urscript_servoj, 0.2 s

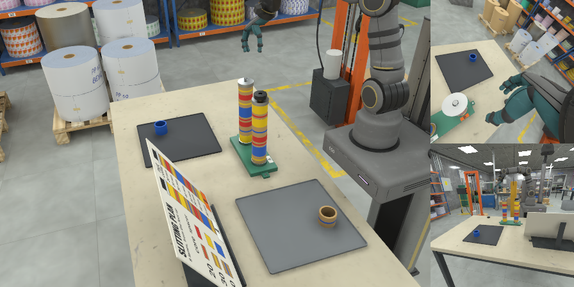R joints 91 10 31 89 0 58 15, 299 -382 1132, 12 31 -94, 31 -92 -26, 55, tips 12 6 105, 18 73 105, 3 73 105. Torso joints 570. Base. Camera 824 749 1646, -25 -77 -59, -94 35 -5
servoj([1.5870, 0.1777, 0.5442, 1.5568, 0.0086, 1.0154, 0.2692])
rq_move(82)
set_thumb([0.012, 0.006, 0.105])
set_index([0.018, 0.073, 0.105])
set_middle([0.003, 0.073, 0.105])
set_torso([0.570])
set_base([0.000, 0.000, 0.0000])

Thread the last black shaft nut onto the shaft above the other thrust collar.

servoj([1.5221, 0.2319, 0.3197, 1.5185, 0.1178, 0.8903, -0.0764])
set_thumb([0.012, 0.005, 0.105])
set_middle([0.003, 0.074, 0.105])
set_base([0.000, 0.000, -0.0001])
